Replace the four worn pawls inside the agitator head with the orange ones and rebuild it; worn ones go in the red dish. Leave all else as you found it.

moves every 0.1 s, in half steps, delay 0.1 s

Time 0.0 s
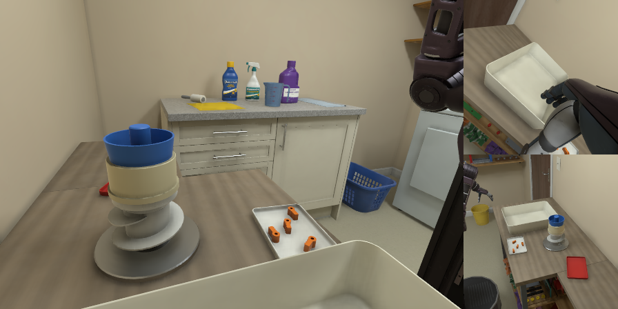C519 R602514301500600500407500462080t513490603i518589604m503590605r489590602l476588586e598439365

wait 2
R503500500499502496500
R506498503496508487500
R507496504493512479500
R508494506491518469500
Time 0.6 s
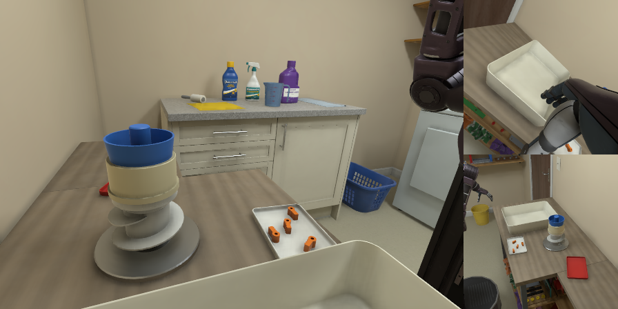C519 R603514301508600497406506466080t513490603i518589604m503590605r489590602l476588586e595439366

R511492508489522460500
R511488511486528452500e439522535
R511482514486534443500e429530543
R510476513486540435500e424538548
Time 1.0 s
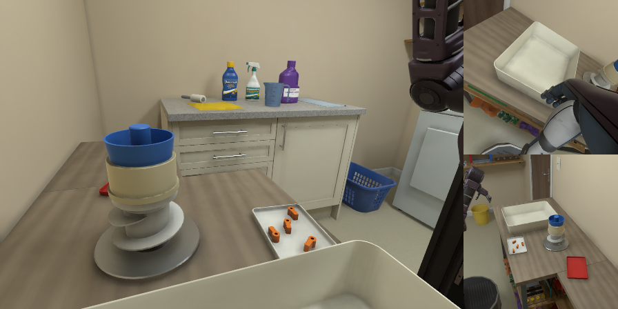C519 R607510303542589481410540485080t513490603i518589604m503590605r489590602l476588586e584443373

R506470514489544429500e424546554
R500464517490550422500e421556562
R490456521491556412500e418568574
R477450525494558407500e422580581
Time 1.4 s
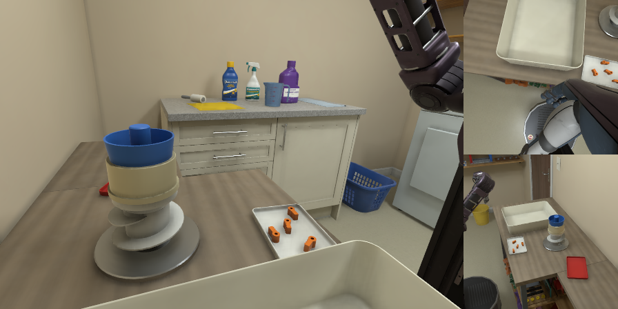C519 R608503306569559458438578506080t513490603i518589604m503590605r489590602l476588586e568454386

R463444528498562400500e429592591
R445444533503564393500e442602598
R427444540506564387500e456608606
R407450551508564381500e472616613
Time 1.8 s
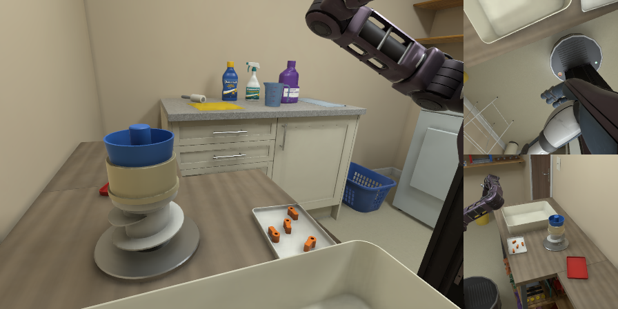C519 R597490311567505426514597519080t513490603i518589604m503590605r489590602l476588586e556474405

R390458562511564378500e492616619
R376470577513562374500e514612622
R367484591513558371500e537600622
R360502609511554370500e558592623
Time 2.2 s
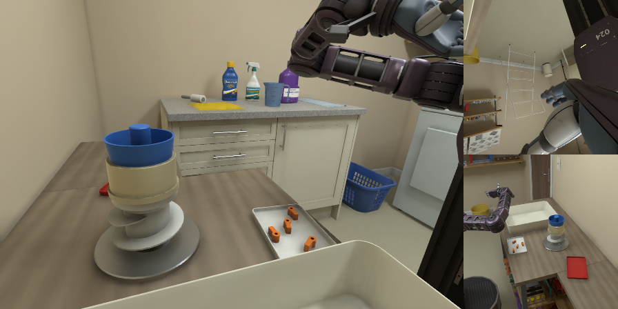C519 R569482326515475404589546502080t513490603i518589604m503590605r489590602l476588586e558496430

R359516627508552370500e578572623
R363528643504552368500e601550617
R376536656500552373500e612524606
R388540666496552377500e622498593
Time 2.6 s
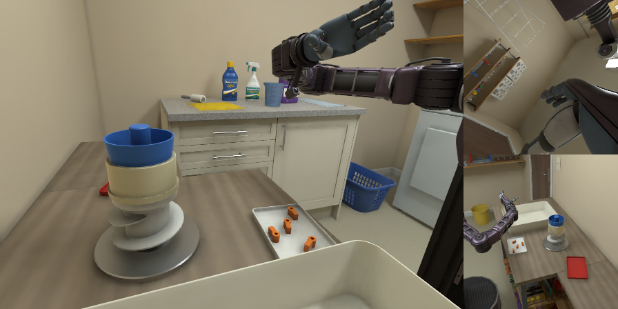C519 R539488355461491408585459468080t513490603i518589604m503590605r489590602l476588586e576507454

R391542680490560380500e626478580
R386540697486574381500
R381540715484592385500e613434542
R394536711489598398500e586414521
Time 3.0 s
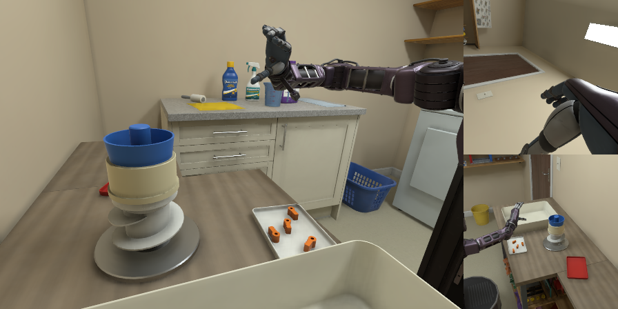C519 R514498397430533437503413451080t513490603i518589604m503590605r489590602l476588586e601500467

R421534690494592415500e559420506
R449530673496586428500
R475526658494580435500
R497520641494574441500e527454493
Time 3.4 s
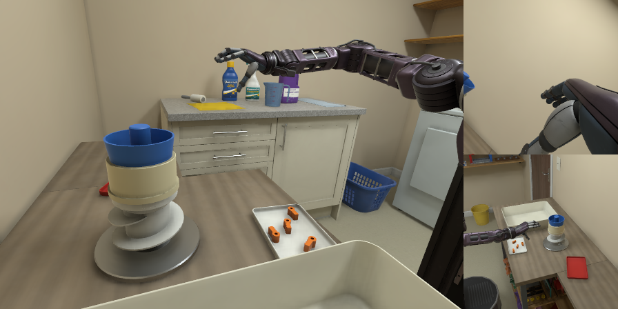C519 R503506434433571478434429476080t513490603i518589604m503590605r489590602l476588586e611484467

R517514624494568446500e520462491
R533510606493562451500
R541504589493558453500
R547500572494552458500
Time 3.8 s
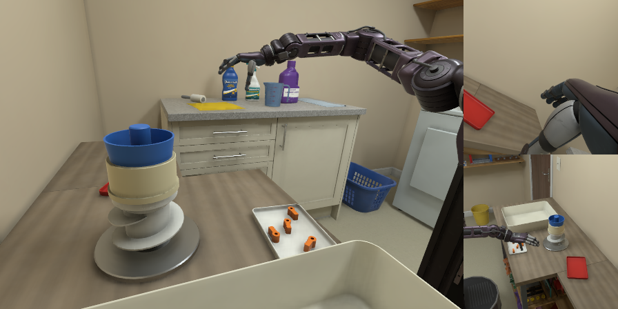C519 R509509458458591498410458515080t513490603i518589604m503590605r489590602l476588586e615475465

R550496555493548462500
R551492542493542465500
R550490530494538469500e503472486
R547488521494532472500e503478489
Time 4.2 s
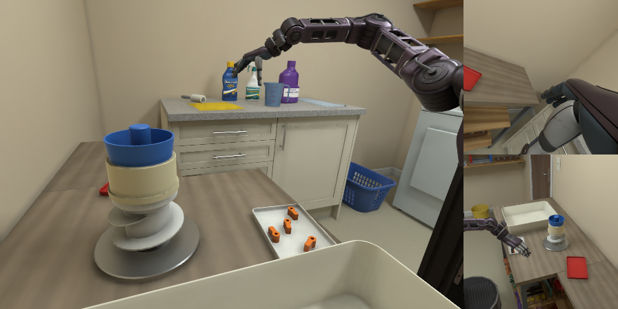C519 R520508468482598503412483544080t513490603i518589604m503590605r489590602l476588586e616468462

R541488513494528477500e503480489
R535488507496522482500e500482489
R530490501496518484500e499486490
R523490500496512487500e499490493
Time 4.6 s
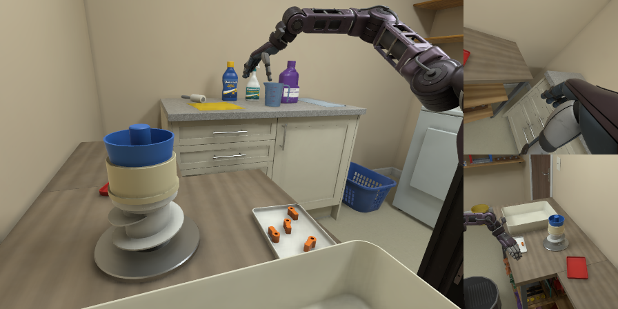C519 R528505471496600501419496559080t513490603i518589604m503590605r489590602l476588586e617464459

R514494500499508490500e497494497
R507498499
hold
hold
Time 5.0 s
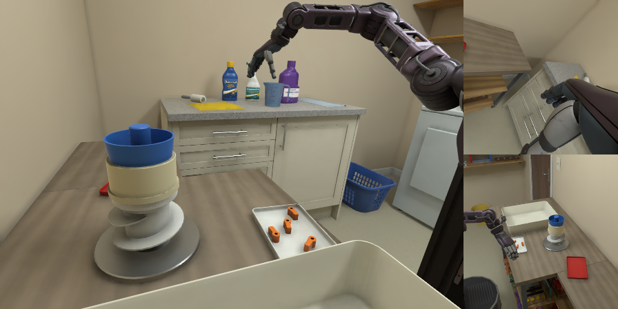C519 R530505471500600500422500562080t513490603i518589604m503590605r489590602l476588586e617463459

hold
hold
R500498497
hold
R500498494
hold
R500498497
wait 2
B500499501
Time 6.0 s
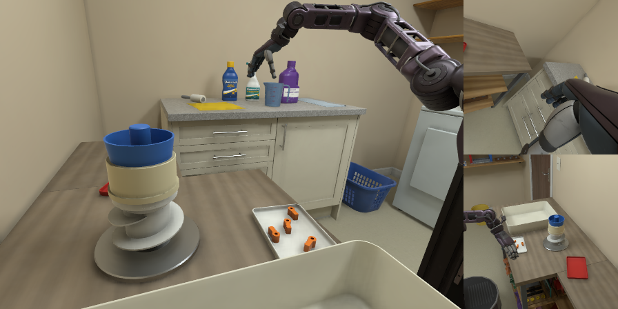C519 R530505471500600500422500562080t513490603i518589604m503590605r489590602l476588586e617463459

B500497507
B499494517
B499491527
B498487537
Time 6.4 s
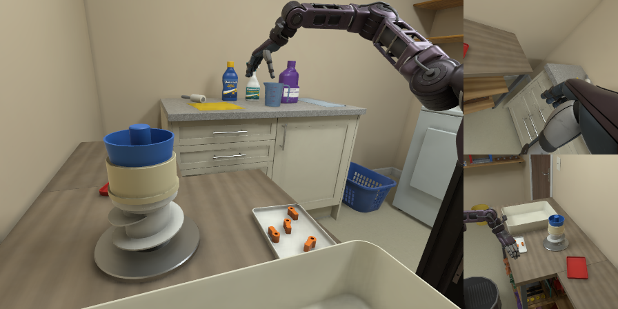C519 R527504468500600500420500559080t513490603i518589604m503590605r489590602l476588586e612463459

B498483546
B498480554
B498478561
B498476568
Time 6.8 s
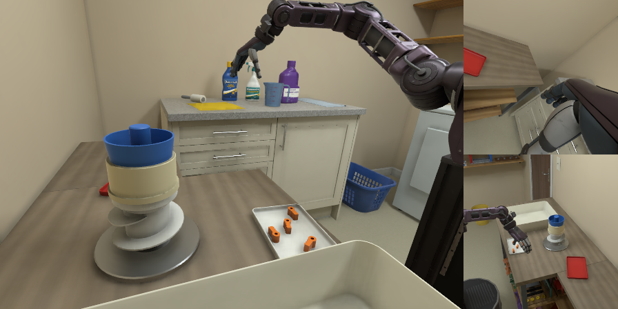C519 R511505456500600500412500548080t513490603i518589604m503590605r489590602l476588586e596463459

B498473574
B498472578
B498471581
B498470583
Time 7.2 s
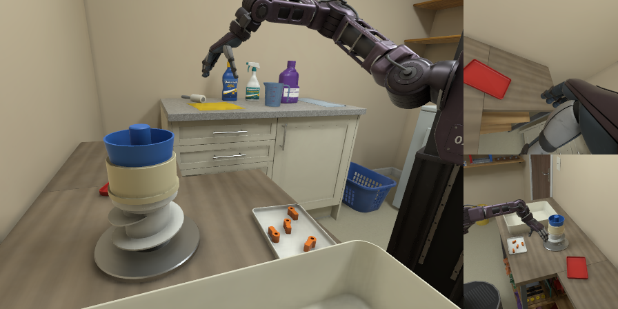C519 R490505432500600500404500527080t513490603i518589604m503590605r489590602l476588586e572463453

B498469584
B498470584
B498471581
B498472578
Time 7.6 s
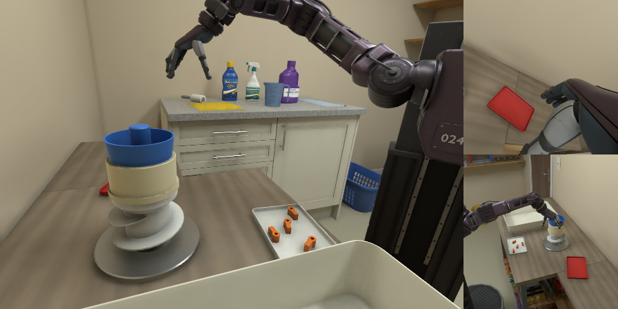C519 R474505402500600500400500503080t513490603i518589604m503590605r489590602l476588586e548463441

B498474573
B498476567
B498478562
B498480554
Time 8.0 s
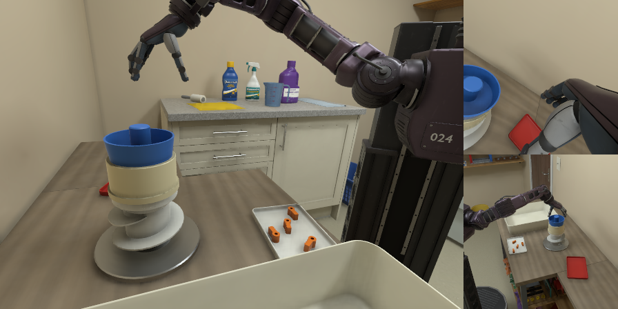C519 R467505372500600500402500482080t513490603i518589604m503590605r489590602l476588586e531463428

B499483546
B499487537
B499491527
B499494517
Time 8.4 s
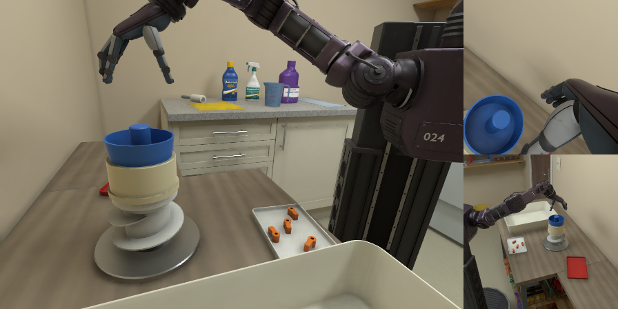C519 R465505353500600500405500469080t513490603i518589604m503590605r489590602l476588586e523463419

hold
hold
hold
hold
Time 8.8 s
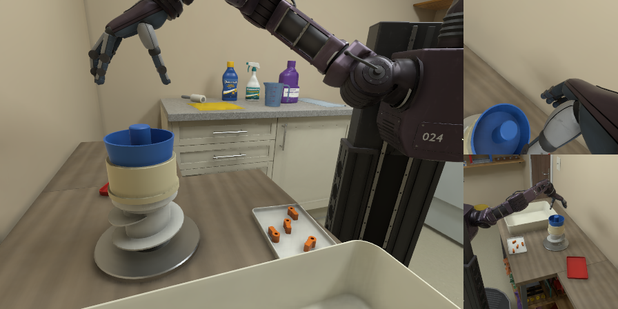C519 R465505351500600500405500468080t513490603i518589604m503590605r489590602l476588586e522463418

hold
hold
Rr500499500
Ri501500500m501500500r500483501l501493503
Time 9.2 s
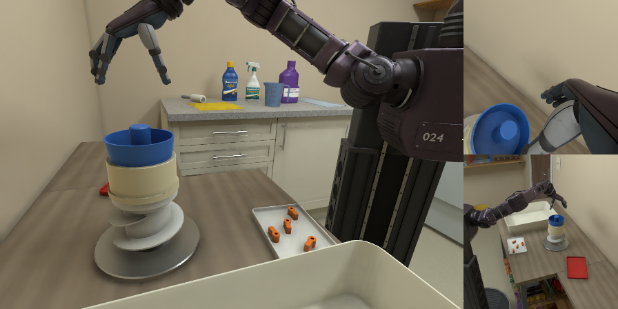C519 R465505352500600500405500468080t513490603i518589604m503590605r489590602l476588586e522463418

Ri502500500r501456489l503469505
Rm502500500r502446464l506449489
Rr502462455l505453465
Rr501485464l503475460
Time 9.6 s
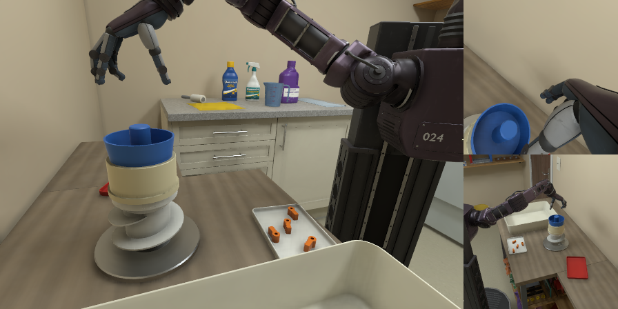C519 R465505351500600500405500468080t513490603i519589604m505590605r491539582l479546586e522463418

Rl501494475
Rr500500496l500501491
R501500499500498500500t500505501i500493501m500494500r500501498l501500497
R503504497500490500500t500512501i500485501m500488500
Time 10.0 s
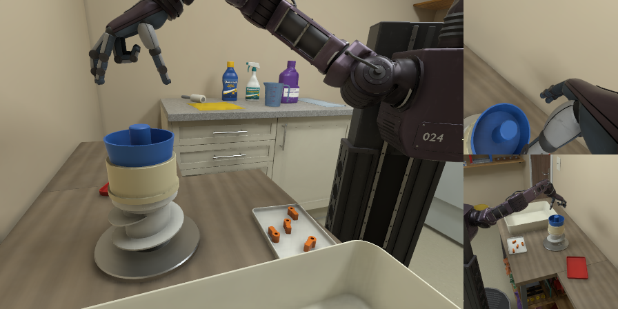C519 R465505351500600500405500468080t513489603i520589604m505590605r491533557l482532552e522463418

R503510497500482500500t500512501m500488500
R504516496500472500500t500511500i500496500m500489500
R504520496500464500500t500505500i500497500m500495500
R504520496500462500500t500505500i500497500
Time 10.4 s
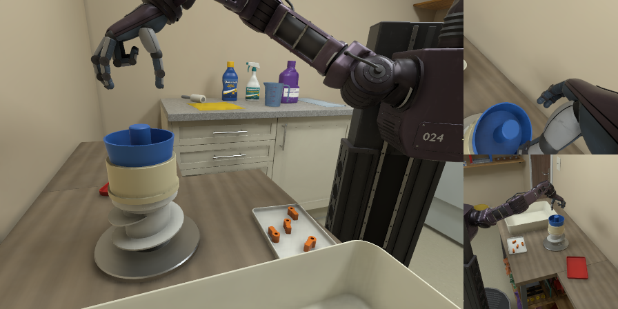C519 R465507351500600500411500454060t513503604i520576605m505576605r491534555l482532550e520467421

R504520496500460500500t501521499i500486500m500490499r500500498l500501498
R504520496500460500500t500508500i500498500m500496500r500499500l500500499
R504522496500460500500t500497500i500502500m500501500l500500501
R504522496500462500500m500504500r500500501l500500501
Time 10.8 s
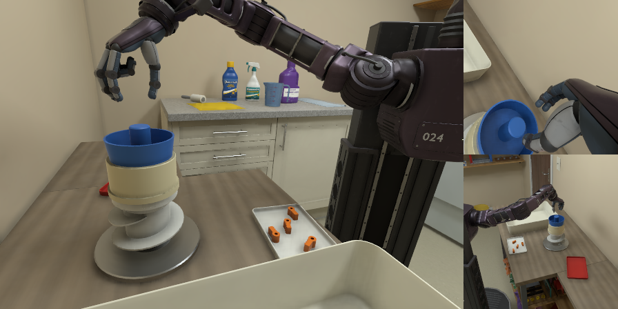C519 R465511350500600500427500431040t513516604i520568606m505569605r492534555l482533549e518475423

R504522496500462500500m500503500
R504520496500462500500
R504524496500462500500
R504540496500472500500
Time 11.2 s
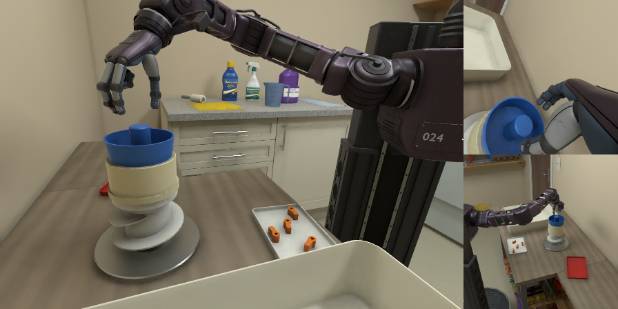C519 R466516350500600500449500414054t513506605i520573606m505573605r492534555l482533550e515482424

R503554497501486501500
R503554497
R501542499500498500500
R503522500
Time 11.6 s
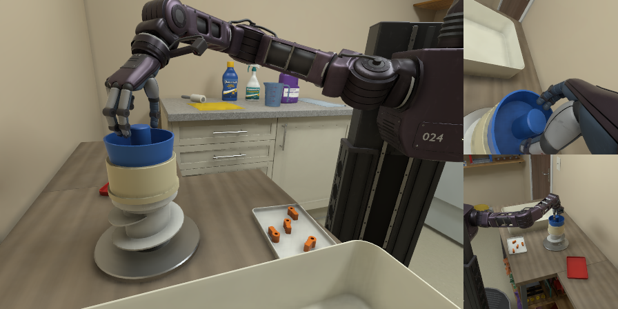C519 R466526350500600500457500410055t513506605i520573606m505573605r492534555l482533550e514485424

R503508500500500500500
R503500500
hold
hold
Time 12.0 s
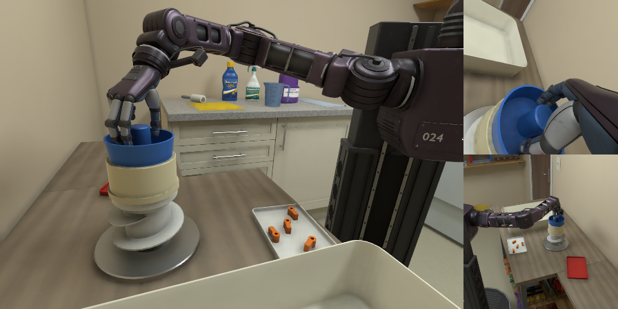C519 R466528350500600500458500409055t513506605i520573606m505573605r492534555l482533550e514485425

Rt500505500i500496500m500495500
hold
Rt500505500i500496500m500495500
Rt500504500i500495500m500495500
Rt500504500m500495500
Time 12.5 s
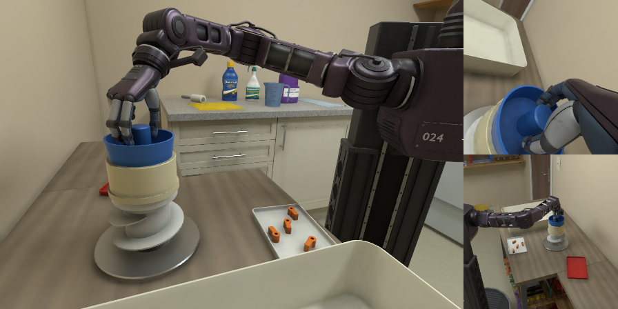C519 R466528350500600500458500409043t513511605i520567606m505566605r492534555l482533550e514485425

Rt500504500i500495500m500495500
Rt500504500i500495500m500495500
Rt500504500i500495500m500495500
Rt500504500i500494500m500495500
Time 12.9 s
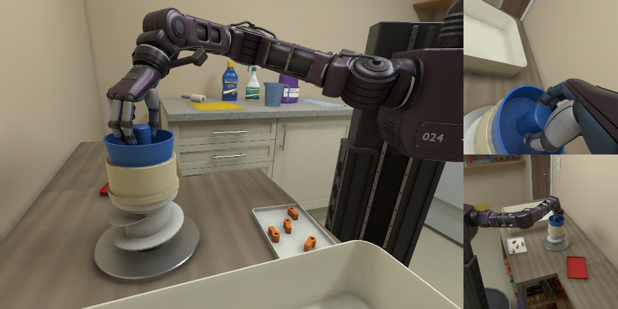C519 R466528350500600500458500409034t513515605i520562606m505561605r492534555l482533550e514485425

Rt500504500i500494500m500495500
Rt500505500i500494500m500499500
Rt500501500i500498500m500499500
Rt500506499i500497499m500497499r500500499l500500499
Rt500510497i499495498m500494498r500500497l500500498
Rt501513497i499493498l501500498
Rt501512497m500494498l501501498
R501486499i499492498m500493498r500500498l501501498
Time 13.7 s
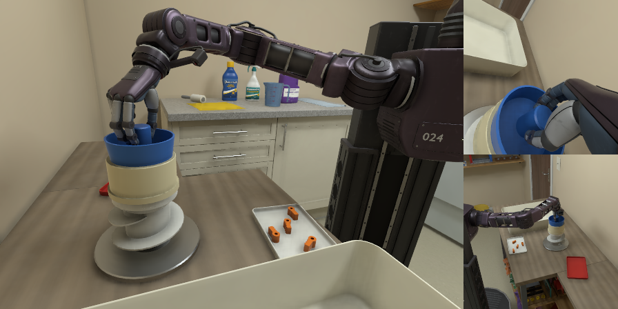C519 R466528350500600500458500409027t513519604i520559605m505558605r492534553l482533548e514485424

R501462499r500500498
R504442504r500500498l500500498
R507430513
R511446534t501513497r500500498l500500498
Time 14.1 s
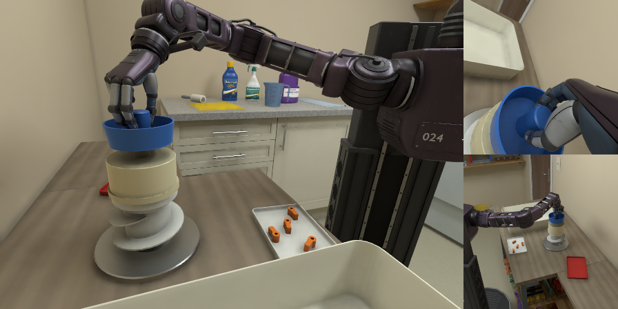C519 R466518351500600500457500410027t513518604i520558605m506558605r492534551l482534546e515484425

R518478561
R524506586
R526522599r500501498l500501498
R526534599
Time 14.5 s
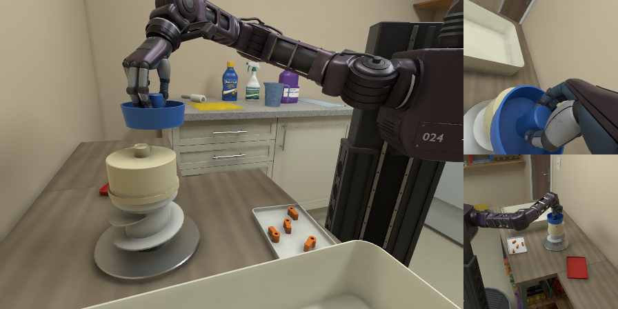C519 R470517367500600500457500410027t513518604i520558605m506558605r492534549l482534544e523483437

R527548592
R523566576
R516584552e530528535
R510598535r500501499
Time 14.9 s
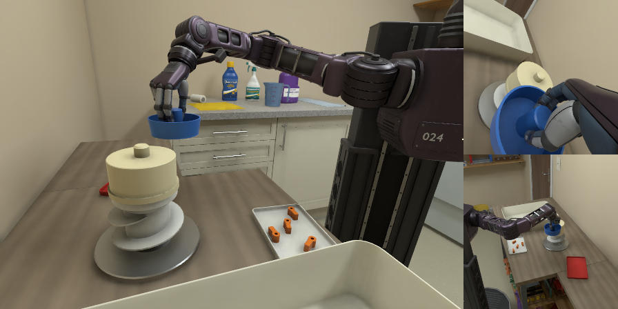C519 R474533384500600500458500409027t513518604i520558605m506558605r492535548l482535543e532489448

R509604528
R510606527
R510606527
R509604525
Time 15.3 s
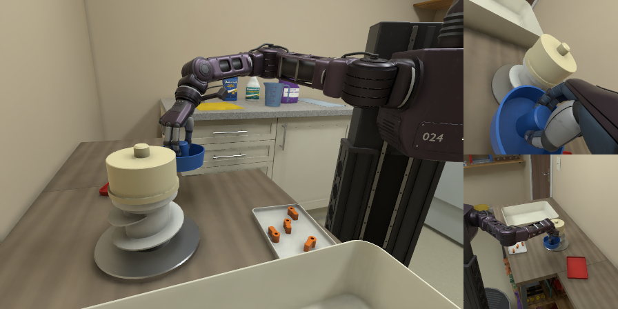C519 R476552389500600500458500409027t513518604i520558605m506558605r492535547l482535543e535497452

R509604525
R509594523
R507576518
R506550511
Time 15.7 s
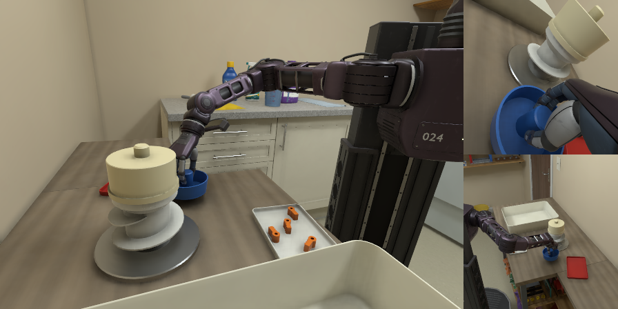C519 R477573395500600500458500409027t513518604i520558605m506558605r492535547l482535543e536506453

hold
R501504499
hold
hold
R501498499t501506499i500497499m500497499
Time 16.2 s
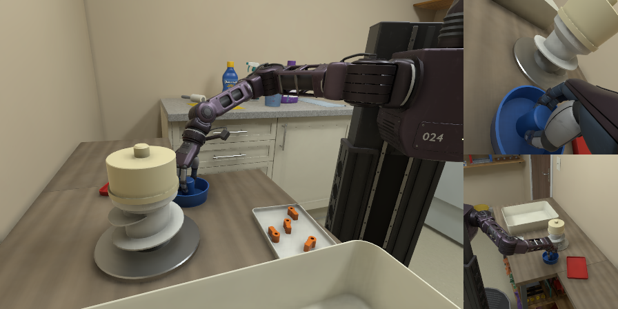C519 R477575395500600500458500409027t513518604i520558605m506558605r492535547l482535543e536508453

Rt500500501i500499500m500499500
Rt500498500i500502500m500502500
R501498499t500496500i500504500m500504500
R501498499t500493499i500509500m500510500r500500501l500500501
Rr500499505l501498502
Rt500497500m500506500r500499504l500498504
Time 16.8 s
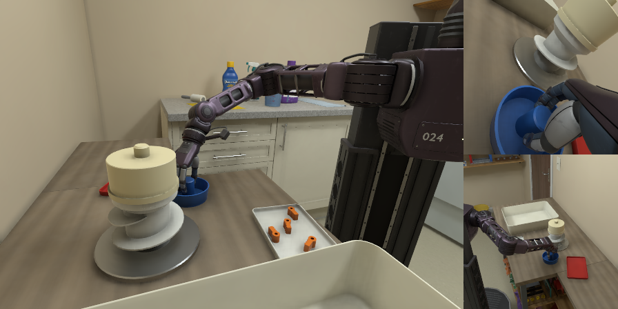C519 R477575395500600500457500409042t513511604i520566605m506566605r492535548l482534544e536508453

Rl500499503
R503486497r500498503l500500502
R503464497l500501503
R500438492500502500500r500499503
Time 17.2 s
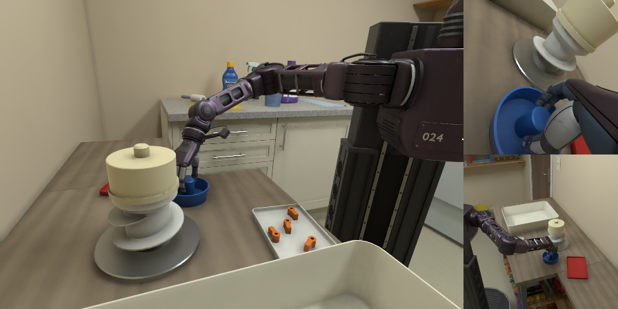C519 R477570395500600500457500410044t513511604i520567605m506568605r492533553l482533548e536506453

R497416483500508500500
R494406469500514500500r500501502l501499502
R491402455500522500500
R489404443500528500500
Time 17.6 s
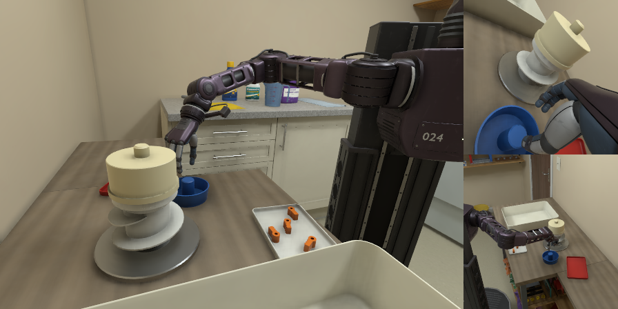C519 R476553390500600500449500414044t513511604i520568605m506568605r492533555l482533550e536494452

R487406439500528500500
R486406438500528500500
R487404436500530500500
R487418434500532500500
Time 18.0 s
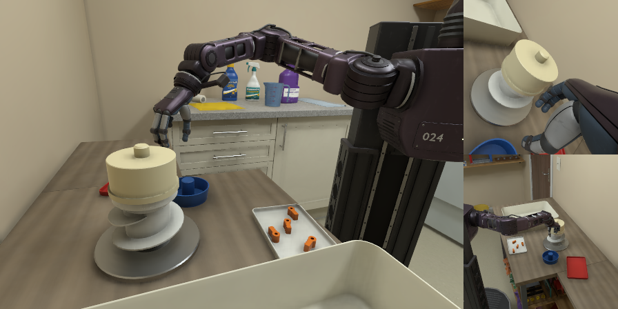C519 R473534378500600501433501426044t513511604i520568605m506568605r492534555l483533550e532479444

R486434429499534501500
R483452426499536501500
R483464424499538501500
R483470424499538501500
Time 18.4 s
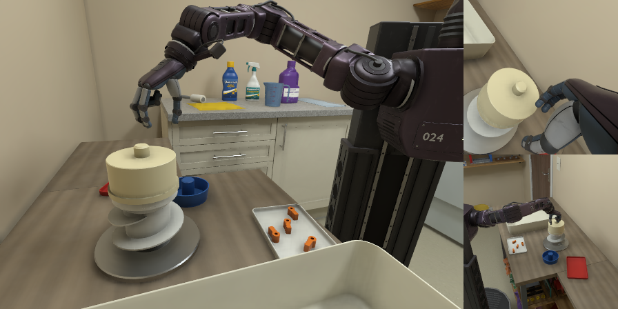C519 R469523363500600501416500445044t513511604i520568605m506568605r492534555l483533550e526468431

R484474428499538501500
R486486441500530500500
R491502458500520500500
R496520476499512501500
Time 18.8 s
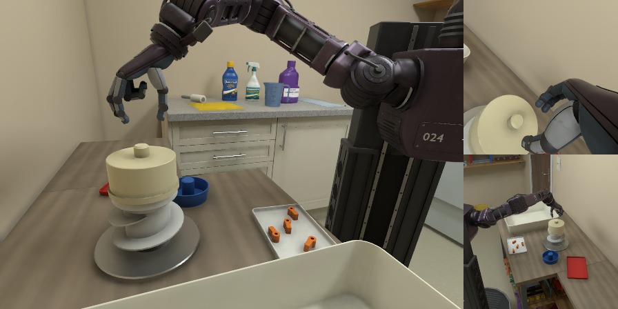C519 R466521350500600501406501465044t513511604i520568605m506568605r492534555l483533550e521465418

R500530489
R503530497
hold
hold
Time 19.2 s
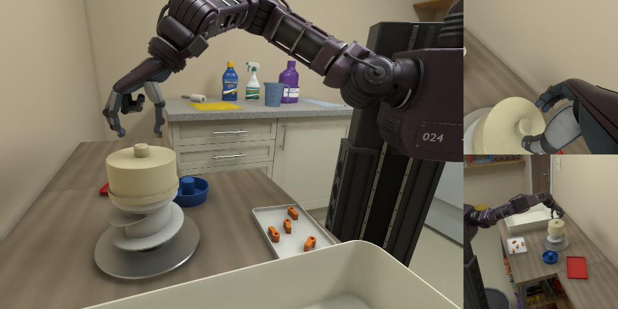C519 R466526350500600500406500466044t513511604i520568605m506568605r492534555l483533550e519467417

hold
R501518499t500501500m500499500
R501538499t500506500i500497500m500497500l500500499
R501542499t500501500i500499500m500499500l499500500
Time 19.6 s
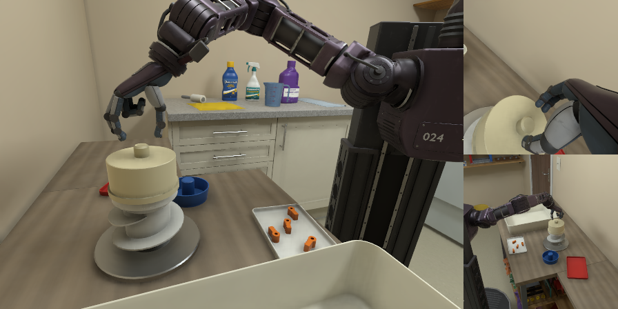C519 R466529350500600500406500466043t513512604i520567605m506567605r492534555l483533550e518468416

R503532500t500505500i500497500m500498500l500500499
R504518499t500499500i500499500l500500501
Rl501500500
Ri500501500
